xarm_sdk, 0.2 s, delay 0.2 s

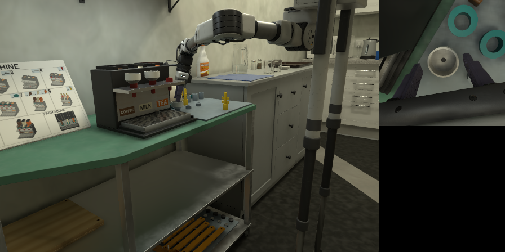R 712 203 877, 16 17 -97, 72 -69 0, 71. Base. Camera -147 1172 1103, 61 -74 -27, -78 -63 -3
arm.set_servo_cartesian([712.4, 203.3, 877.0, 180.0, -13.6, 46.2])
arm.set_gripper_position(547)
base.move(0.0, 0.0, 0.0)

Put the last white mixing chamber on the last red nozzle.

arm.set_servo_cartesian([712.5, 202.7, 854.3, 179.9, -13.6, 46.2])
base.move(-0.1, 0.1, 0.0)
